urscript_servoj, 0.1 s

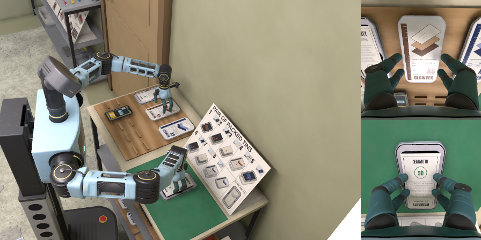R joints 95 20 -119 83 -82 63 132, 499 -81 29, 0 0 -100, -31 95 0, 47, tips 19 -32 131, 19 32 131, -19 32 131, -19 -32 131. L joints 67 60 -74 78 -100 83 -54, 519 403 60, -1 0 -100, 34 -94 0, 75, tips 19 47 131, 19 -45 131, -19 -44 131, -19 45 131. Torso joints 711. Base. Camera 247 -1001 1474, 18 66 -73, 98 -18 7
servoj([1.6528, 0.3499, -2.0823, 1.4573, -1.4282, 1.0944, 2.3088]) # right
rq_move(147) # right
set_thumb([0.019, -0.032, 0.131]) # right
set_index([0.019, 0.032, 0.131]) # right
set_middle([-0.019, 0.032, 0.131]) # right
set_ring([-0.019, -0.032, 0.131]) # right
servoj([1.1724, 1.0530, -1.2983, 1.3551, -1.7420, 1.4567, -0.9407]) # left
rq_move(83) # left
set_thumb([0.019, 0.047, 0.131]) # left
set_index([0.019, -0.045, 0.131]) # left
set_middle([-0.019, -0.044, 0.131]) # left
set_ring([-0.019, 0.045, 0.131]) # left
set_torso([0.711])
set_base([0.000, 0.000, 0.0000])

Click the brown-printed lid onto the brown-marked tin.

servoj([1.6420, 0.3447, -2.0865, 1.4500, -1.4354, 1.0849, 2.3111]) # right
rq_move(180) # right
set_thumb([0.019, -0.024, 0.130]) # right
set_index([0.019, 0.021, 0.129]) # right
set_middle([-0.019, 0.021, 0.129]) # right
set_ring([-0.019, -0.020, 0.129]) # right
servoj([1.1569, 1.0425, -1.3039, 1.3426, -1.7479, 1.4347, -0.9414]) # left
rq_move(64) # left
set_thumb([0.019, 0.051, 0.131]) # left
set_index([0.019, -0.050, 0.131]) # left
set_middle([-0.019, -0.050, 0.131]) # left
set_ring([-0.019, 0.050, 0.131]) # left
set_base([0.000, 0.000, -0.0001])
